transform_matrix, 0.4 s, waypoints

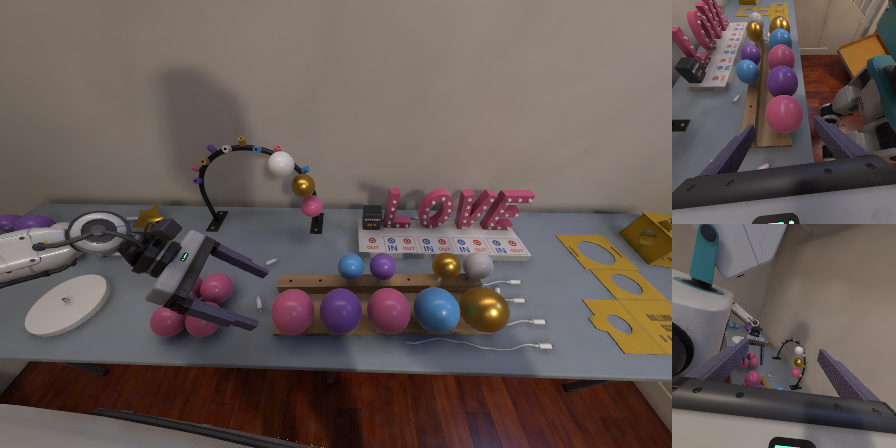R 241 -210 510, 40 92 -7, 90 -37 25, 128. L 342 209 170, 9 -70 -71, -97 -22 10, 108. Base. Head 9 45. Camera 150 13 599, 70 11 -71, 16 -99 0
right matrix: -0.200 0.896 0.397 0.241 0.161 -0.370 0.915 -0.210 0.966 0.247 -0.070 0.510; gripper: 0.128
left matrix: 0.226 -0.970 0.091 0.342 -0.678 -0.223 -0.700 0.209 0.700 0.097 -0.708 0.170; gripper: 0.108
base: 0.000 0.000 0.000
head: 0.157 0.787

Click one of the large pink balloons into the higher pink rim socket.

left matrix: 0.225 -0.970 0.091 0.352 -0.679 -0.223 -0.700 0.136 0.699 0.095 -0.708 0.095
